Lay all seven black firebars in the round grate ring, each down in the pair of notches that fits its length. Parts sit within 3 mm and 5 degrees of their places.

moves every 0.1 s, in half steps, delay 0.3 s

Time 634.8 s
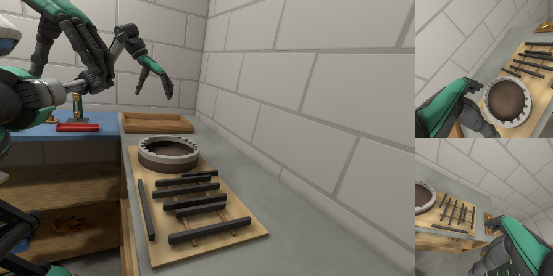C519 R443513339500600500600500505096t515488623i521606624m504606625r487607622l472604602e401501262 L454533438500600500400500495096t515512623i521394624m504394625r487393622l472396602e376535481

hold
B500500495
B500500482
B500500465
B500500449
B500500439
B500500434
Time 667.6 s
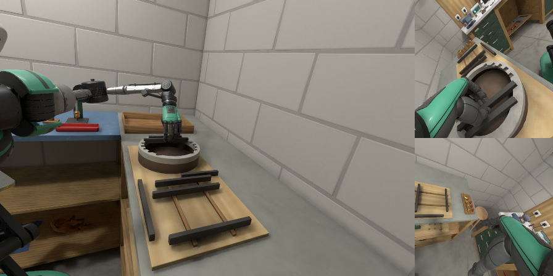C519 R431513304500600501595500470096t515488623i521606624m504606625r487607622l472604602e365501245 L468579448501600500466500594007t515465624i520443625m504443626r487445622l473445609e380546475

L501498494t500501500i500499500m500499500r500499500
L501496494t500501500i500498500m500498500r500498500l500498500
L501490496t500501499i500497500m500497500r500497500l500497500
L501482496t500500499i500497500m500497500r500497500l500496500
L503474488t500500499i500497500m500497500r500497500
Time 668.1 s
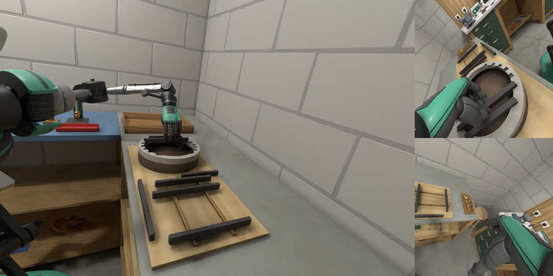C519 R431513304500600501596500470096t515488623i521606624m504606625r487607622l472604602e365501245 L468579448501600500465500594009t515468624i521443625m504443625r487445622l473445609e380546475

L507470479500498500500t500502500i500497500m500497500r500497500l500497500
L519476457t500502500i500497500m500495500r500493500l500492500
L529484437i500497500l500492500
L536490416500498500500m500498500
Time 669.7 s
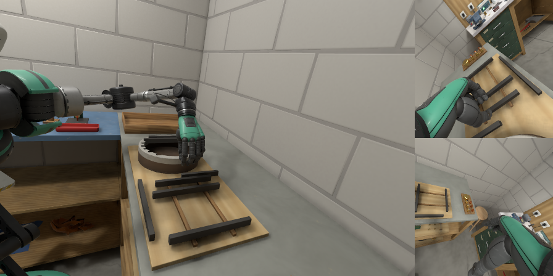C519 R431513304500600500595500470096t515488623i521606624m504606625r487607622l472604602e365501245 L493574391500600500461500592021t515471625i521435625m504435625r487434622l473433609e418545460

L502522490
L500510500
L500504502
hold
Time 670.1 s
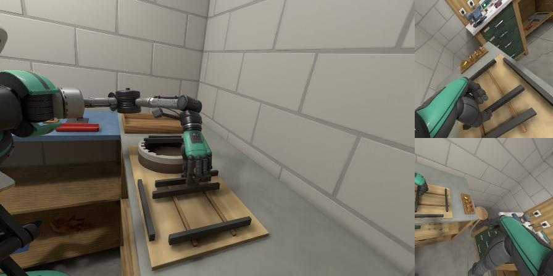C519 R431513304500600501595500470096t515488623i521606624m504606625r487607622l472604602e365501245 L498581379500600500460500591021t515471625i521435625m504435625r487434622l473433609e425547453

hold
hold
L501498494
L506496485
L514494470
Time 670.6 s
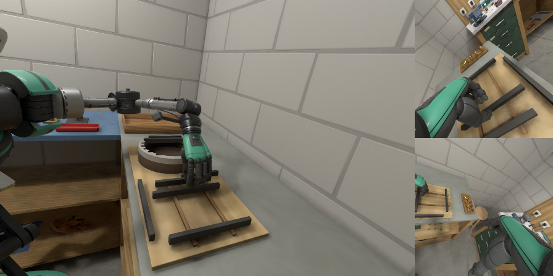C519 R431513304500600501596500470096t515488623i521606624m504606625r487607622l472604602e365501245 L498583379501600500459501591021t515471625i521435625m504435625r487434622l473433609e425547454

L521492458
L529490441
L537488429502502500500
L541488420
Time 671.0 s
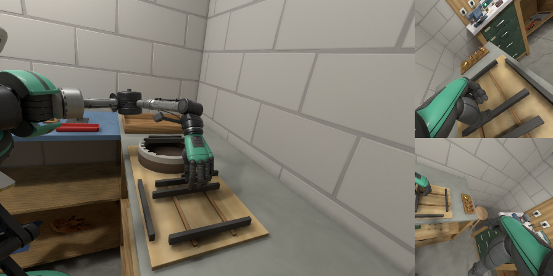C519 R431513304500600501595500470096t515488623i521606624m504606625r487607622l472604602e365501245 L500582375501600500459501591021t515471625i521435625m504435625r487434622l473433609e427547451

L542488416500502500500
L539490419e538486417
L536496425
L530506440
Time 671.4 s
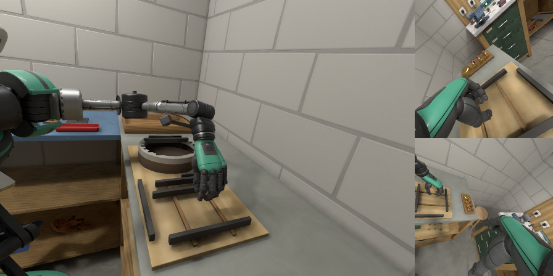C519 R431513304500600500595500470096t515488623i521606624m504606625r487607622l472604602e365501245 L508580359500600501460499592021t515471625i521435625m504435625r487434622l473433609e437546438

L521516458
L514518479
L506516493
L500510500
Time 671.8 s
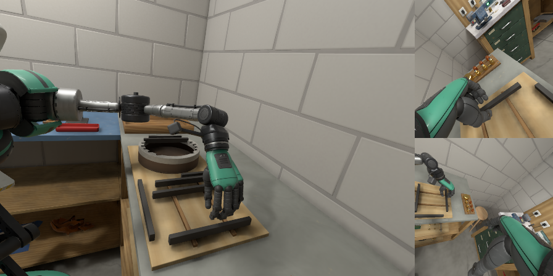C519 R431513304500600501596500470096t515488623i521606624m504606625r487607622l472604602e365501245 L515580345500600501461499592021t515471625i521435625m504435625r487434622l473433609e444545421

L498502501500502500500
hold
hold
hold
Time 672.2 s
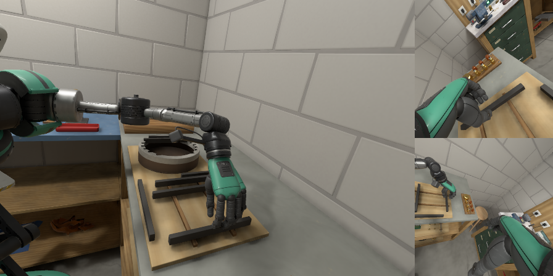C519 R431513304500600501596500470096t515488623i521606624m504606625r487607622l472604602e365501245 L516583343500600501461499592021t515471625i521435625m504435625r487434622l473433609e444546418

L500510500
L500520498
L500524498
L500524500
L500520500
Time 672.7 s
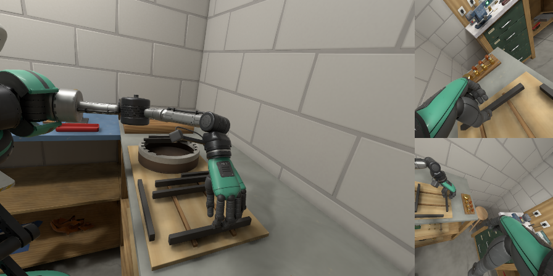C519 R431513304500600501595500470096t515488623i521606624m504606625r487607622l472604602e365501245 L516584343500600501462499592021t515471625i521435625m504435625r487434622l473433609e444546417

L500514500
L500506500
hold
hold
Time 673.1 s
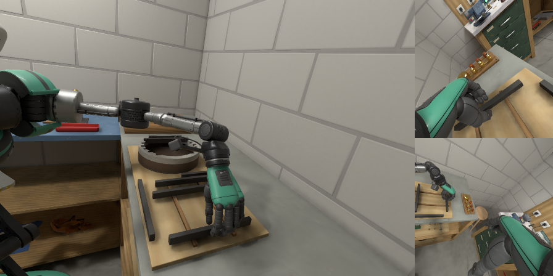C519 R431513304500600501595500470096t515488623i521606624m504606625r487607622l472604602e365501245 L517589343500600501462499592021t515471625i521435625m504435625r487434622l473433609e444549417

Lt500494500i500504500m500505500r500506500l500505500
hold
Lt500494500i500504501m500505500r500506500l500505500
Lt500494500i500504501m500505500r500506500l500505500
Lt500500499i500505500m500505500r500506500l500505500
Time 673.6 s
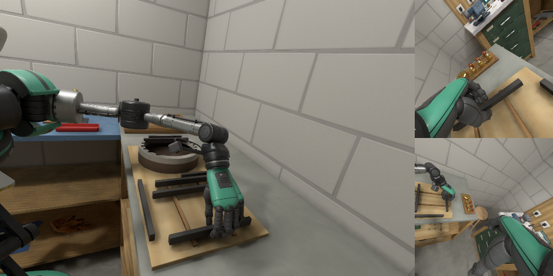C519 R431513304500600501596500470096t515488623i521606624m504606625r487607622l472604602e365501245 L517590343500600501462499592018t515470625i521436625m504436625r487436622l473434609e444549417

Li500508499m500501499r500502499l500505500
Lt500492498i500504499m501501499r500503499l500505500
Lt501484496i500505498m501502499
Lt501478493i500506497m500504498r500502499
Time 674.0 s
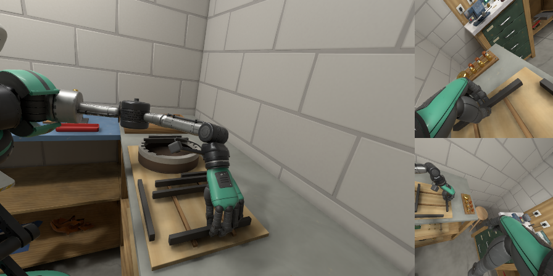C519 R431513304500600501596500470096t515488623i521606624m504606625r487607622l472604602e365501245 L517590343500600501462499592009t515466625i521441626m504442626r487443623l472441609e444549417

Lt501480493i500508497r501503499
L500496500t501482494m500505498
L500486500i499510496
L496476509
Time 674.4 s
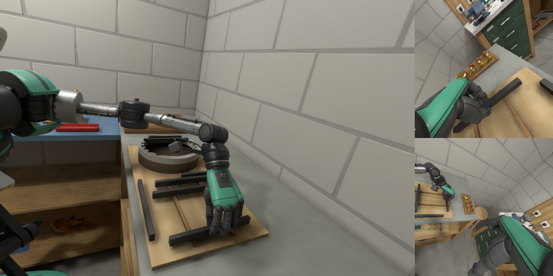C519 R431513304500600501596500470096t515488623i521606624m504606625r487607622l472604602e365501245 L517590343500600501462499592007t516464625i521442626m504442625r487444622l472446609e444549418

L488468524t500483494
L478466546502500500500e488482546
L467464564504502501500
L461468579
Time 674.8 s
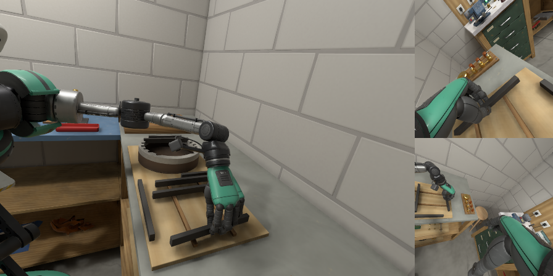C519 R431513304500600501595501470096t515488623i521606624m504606625r487607622l472604602e365501245 L516588343500600501462499592007t516464625i521441626m504443625r488445622l472446609e444548418

L459472589503502503500
L456476592505502503500
L455476594505502503500
L455478594505502503500
